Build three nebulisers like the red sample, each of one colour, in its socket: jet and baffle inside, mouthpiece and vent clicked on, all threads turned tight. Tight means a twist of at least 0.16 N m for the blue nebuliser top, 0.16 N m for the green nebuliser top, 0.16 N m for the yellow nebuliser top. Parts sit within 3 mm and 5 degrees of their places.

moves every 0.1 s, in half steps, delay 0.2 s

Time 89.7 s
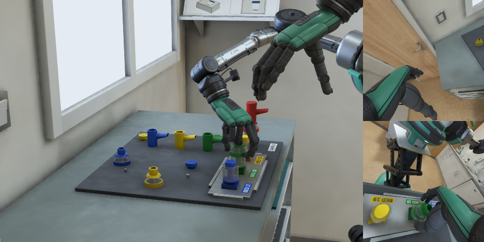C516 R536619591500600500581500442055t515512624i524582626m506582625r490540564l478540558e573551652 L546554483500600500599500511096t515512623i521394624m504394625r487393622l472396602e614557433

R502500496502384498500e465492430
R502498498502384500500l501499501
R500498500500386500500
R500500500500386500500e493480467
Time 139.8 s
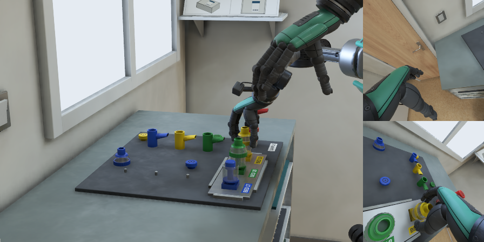C516 R541620615500600500449500586055t515512624i524582625m507582626r490541565l478539559e589569671 L546554482500600500599500511096t515512623i521394624m504394625r487393622l472396602e615557433

R496436500t500505500i500495500m500495500e500466500
R488406501500496500500t500510500i500490500m500490500e502440498
R464404500500488500500t501505500i500498500m500498499e499428494
R420440499500476500500t500499500i500499500m500499500e494444485
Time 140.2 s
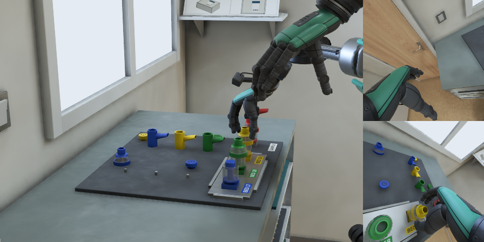C516 R540606615500600500447500585042t515518624i524575625m507575626r490541565l478539559e589563670 L546554482500600500599500511096t515512623i521394624m504394625r487393622l472396602e615557433

R381478501500466500500t500503500i500496500m500496500e482470480
R363500503500462500500t500503500i500495500m500495500
R361502503500460500500t500504500i500496500
R361500501500460502500t500504500i499498500m500498500
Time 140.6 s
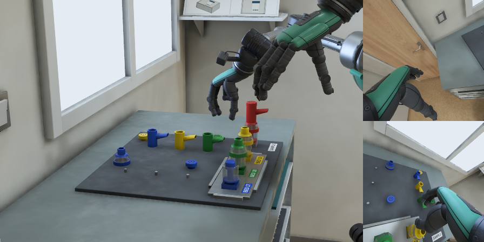C516 R517601615501600500430501571037t515520624i524572625m507572625r490541565l478539559e586555667 L546555482500600500599500511096t515512623i521394624m504394625r487393622l472396602e615557433

R363502501500460502500t501512498i499494499m499494498r500500498l500500498
R365502502500460502500t500501500i500499500m500499500r500500501l501500500
R365510502500460502500i500501500
R365524502500460504500m500503501l500500501
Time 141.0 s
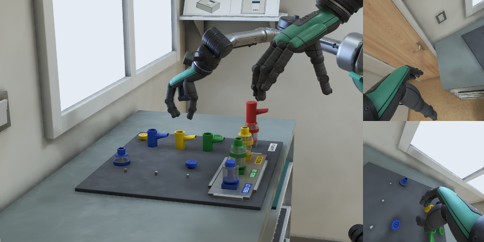C516 R493601615502600500415502552026t516527623i523568625m506568624r490541565l479539558e578556659 L546554482500600500599500511096t515512623i521394624m504394625r487393622l472396602e615557433

R371544502500462504500
R385568502500466504500
R407578500500472502500
R434574501502480502500
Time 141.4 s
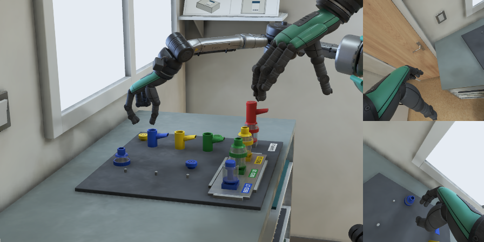C516 R468608615501600500404501529033t515522624i523571625m506571625r490541566l478539560e568560646 L546554482500600500599500511096t515512623i521394624m504394625r487393622l472396602e615557433

R460554502502488504500
R484530500
R496512500
hold
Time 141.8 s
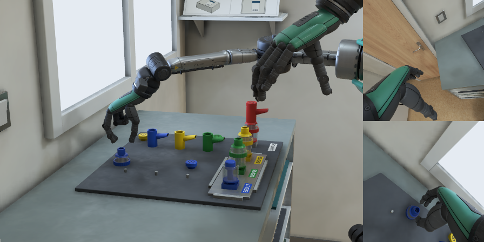C516 R458619615500600500402500519034t515522624i523571625m506571625r490541566l478539560e563567637 L546554482500600500599500511096t515512623i521394624m504394625r487393622l472396602e615557433

hold
hold
hold
R500514500
R498526502t500503500i500498500m500498500
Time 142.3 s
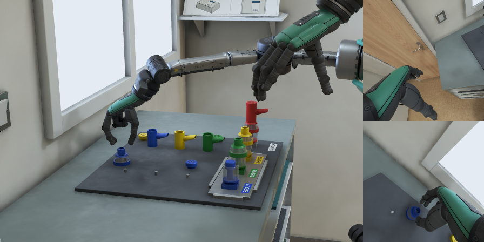C516 R458619615500600500402500519034t515522624i523571625m506571625r490541566l478539560e563567637 L546554482500600500599500511096t515512623i521394624m504394625r487393622l472396602e615557433

R498532502t500505500i500496500m500495500
R500528500
R500518498t500504500i500496500m500495500
Rt500504500i500496500m500495500
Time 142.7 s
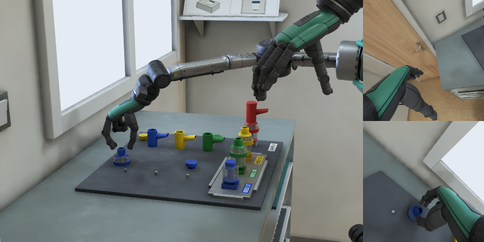C516 R458624615500600500402500519027t515526624i523568625m506568625r490541566l478539560e563569637 L546554482500600500599500511096t515512623i521394624m504394625r487393622l472396602e615557433

R500500500i500496500m500495500
Rt500504500i500496500m500495500
Rt500504500i500496500m500495500
Rt500499500i501500500m500495500
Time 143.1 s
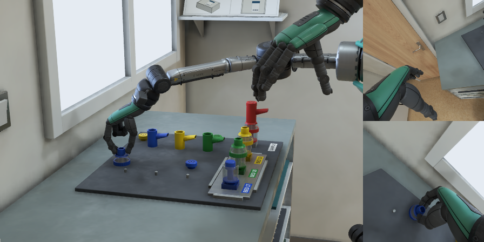C516 R458626615500600500402500519018t515530624i523563625m506562625r490541566l478539560e563570636 L546554482500600500599500511096t515512623i521394624m504394625r487393622l472396602e615557433

Rt500507498i500497499m500498499r500500499
R500490500t501515495i499494498m500495497r500500497l501500497
R500472500
R517446488498494500500t501513496r500500497
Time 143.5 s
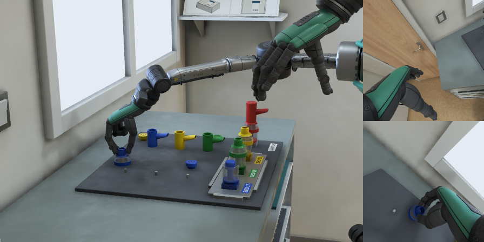C516 R458625615500600500402500519015t515531624i524562625m506560625r490541565l479539559e563569636 L546554482500600500599500511096t515512623i521394624m504394625r487393622l472396602e615557433

R550426467498482498500t501513496i499493498m500493497r500500497l501500498
R574414452500472500500i499492498l501500498
R582412446500468500500t501515496m499492497r500500497l500500498
R583420442500468500500t501517495i498491497m499492496l500500498
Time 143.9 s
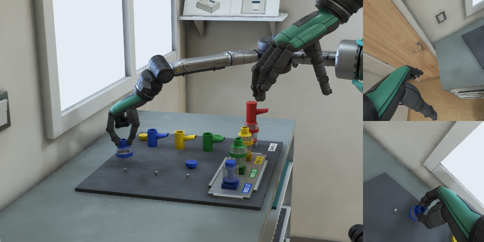C516 R463615611500600500401500512014t515532624i524562625m507560625r490541562l479539556e567563645 L546554482500600500599500511096t515512623i521394624m504394625r487393622l472396602e615557433

R587432439500466498500t502518494i498490497m499491496r499500497l500500498
R594448434498462498500t502518494l500501498
R600464432498460498500r500501498l500501498
R604482431500460498500r500501498
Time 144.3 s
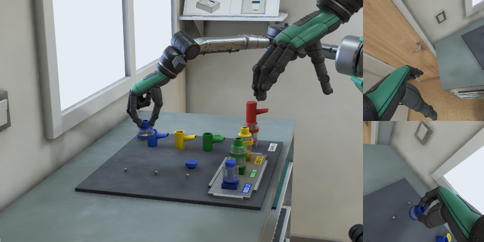C516 R480600599499600500401499490013t515532624i524562625m506559625r490540559l479539553e574559655 L546554482500600500599500511096t515512623i521394624m504394625r487393622l472396602e615557433

R604492429500458498500
R604500427500458498500r500501499l500501499e518498520
R604504427498458498500e516494516
R604508427498460498500e511500511
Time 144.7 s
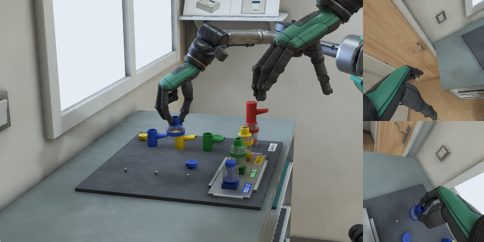C516 R501597586499600500407499463013t515532624i524562625m506559625r490541557l479540552e578558660 L546554482500600500599500511096t515512623i521394624m504394625r487393622l472396602e615557433

R602508430498460498500i498490496m500492496r499501499l500501500e507500507
R589514439500466498500
R565508455500474498500
R541508472500484498500
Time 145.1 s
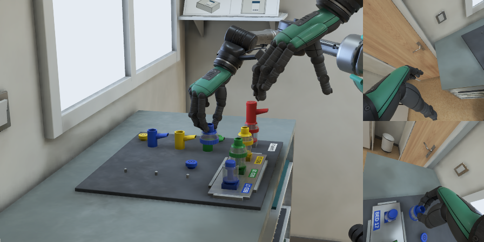C516 R521598572500600500421500439013t515532624i524561625m506559625r490542556l478542551e580558662 L546554482500600500599500511096t515512623i521394624m504394625r487393622l472396602e615556433

R519502488
R504500496
hold
hold
